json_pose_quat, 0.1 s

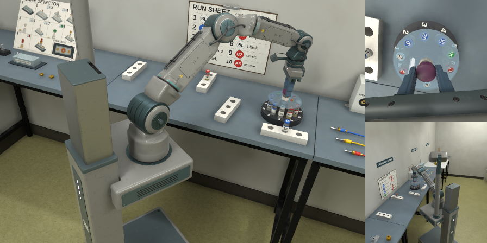R 692 -70 973, 0 0 -100, 59 81 0, 34. Base. Camera -390 -806 1651, 49 66 -57, 82 -56 5
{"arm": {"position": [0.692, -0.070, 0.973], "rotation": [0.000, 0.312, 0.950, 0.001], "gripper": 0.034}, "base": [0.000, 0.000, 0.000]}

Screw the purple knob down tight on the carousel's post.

{"arm": {"position": [0.692, -0.070, 0.969], "rotation": [0.000, 0.320, 0.947, 0.001], "gripper": 0.001}}
